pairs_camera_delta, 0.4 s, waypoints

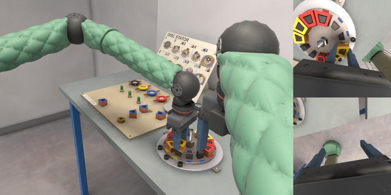R 146 117 481, -2 90 44, 57 37 -73, 110. L 112 152 870, -1 90 44, -64 33 -70, 31. Camera 1437, 2 -90 -44

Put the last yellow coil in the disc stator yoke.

R: position x=+0 y=+0 z=+0 rotation rx=+0.0 ry=+0.0 rz=-0.1 | L: position x=-1 y=+7 z=+5 rotation rx=+0.0 ry=-0.5 rz=+0.0 grip=-31
